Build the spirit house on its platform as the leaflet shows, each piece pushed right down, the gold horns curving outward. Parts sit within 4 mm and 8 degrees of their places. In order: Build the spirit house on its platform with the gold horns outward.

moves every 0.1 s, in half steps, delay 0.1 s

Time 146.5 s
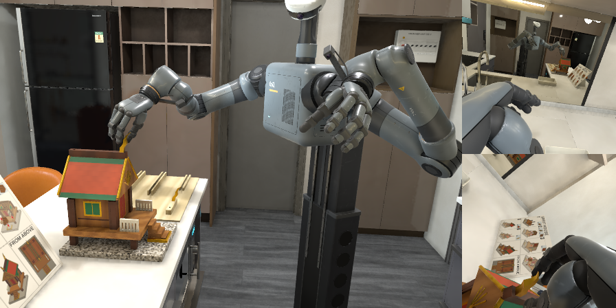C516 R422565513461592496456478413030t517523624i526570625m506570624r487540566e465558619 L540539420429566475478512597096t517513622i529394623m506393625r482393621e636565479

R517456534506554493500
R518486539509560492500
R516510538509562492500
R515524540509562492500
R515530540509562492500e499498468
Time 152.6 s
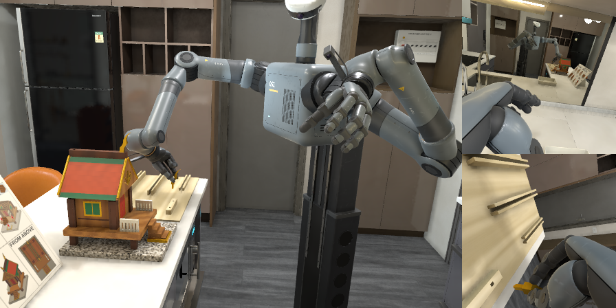C516 R447617578557582500499500600005t517535623i524557625m506556624r487542557e458517608 L540539420429566475478512597096t517513622i529394623m506393625r482393621e636565479

R466410460499464504500
R457416449498456506500
R451428441496450507500
R448436438495444509500
R446442436495440511500
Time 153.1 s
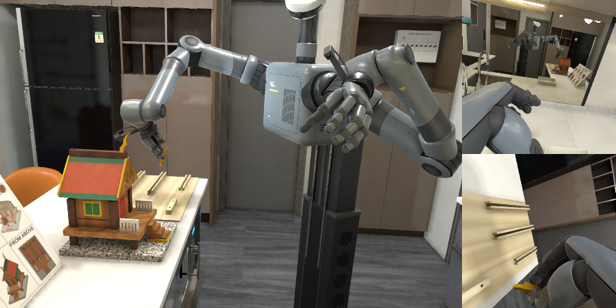C516 R437593567551585517465502593005t517535623i524557625m506556624r486542557e461504602 L540539420429566475478512597096t517513622i529394623m506393625r482393621e636565479

R444444435495440511500e514474467
R444444435495440511500e515472471
R446444436495440509500
R453450442496440507500
R458458452498440506500
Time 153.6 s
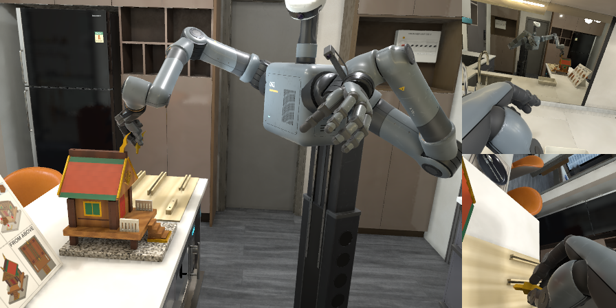C516 R421577550527589536420500560005t517535623i524557625m506556624r486542557e464498594 L540539420429566475477512597096t517513622i529394623m506393625r482393621e636565479

R464466460501440504500
R469472464505440504500e508480509
R472472467505440504500e509478513
R474472467505440504500e506482523
R474472467505440504500e504486528
